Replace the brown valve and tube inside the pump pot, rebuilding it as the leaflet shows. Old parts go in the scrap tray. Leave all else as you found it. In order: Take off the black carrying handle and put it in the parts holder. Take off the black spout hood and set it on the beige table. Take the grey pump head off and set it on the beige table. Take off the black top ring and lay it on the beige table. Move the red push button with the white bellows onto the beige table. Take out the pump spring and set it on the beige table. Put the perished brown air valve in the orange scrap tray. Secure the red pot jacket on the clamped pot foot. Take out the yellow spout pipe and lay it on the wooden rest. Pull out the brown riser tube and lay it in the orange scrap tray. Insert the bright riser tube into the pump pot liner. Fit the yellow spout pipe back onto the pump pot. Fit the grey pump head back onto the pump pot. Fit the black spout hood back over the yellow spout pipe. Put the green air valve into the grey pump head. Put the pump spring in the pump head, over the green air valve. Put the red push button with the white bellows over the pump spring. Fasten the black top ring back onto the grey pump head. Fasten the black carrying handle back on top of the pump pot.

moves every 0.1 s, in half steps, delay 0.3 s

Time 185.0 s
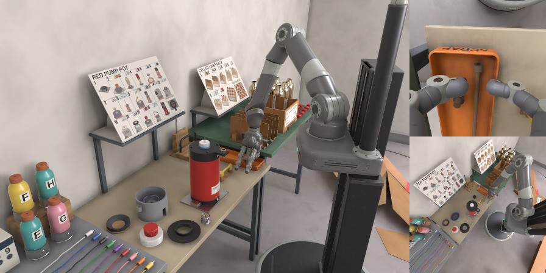C525 R560718644503600504444505417024t500476658i530624657m500522660r470625657e594555633

R443456528498550508500
R433466531497556510500
R431468531497558512500e499506504
R431468531497558512500e495504503
R433468531497558510500e486502498
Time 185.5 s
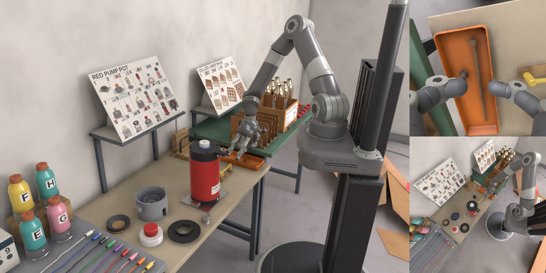C525 R550703649499600504422502438025t500475657i530624657m500523660r470625657e599550629

R432468529497558510500
R432470529497558512500
R433468531499558512500
R435468532497558512500
R432468529497556512500
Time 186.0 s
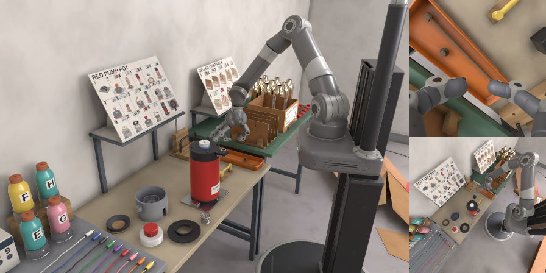C525 R530694658491600504401492490025t500475657i530624657m500523660r470625657e594550629

R434468529497556512500
R432468529497558512500
R433468531497558512500
R431468531496556513500
R432468529496556513500e471510492
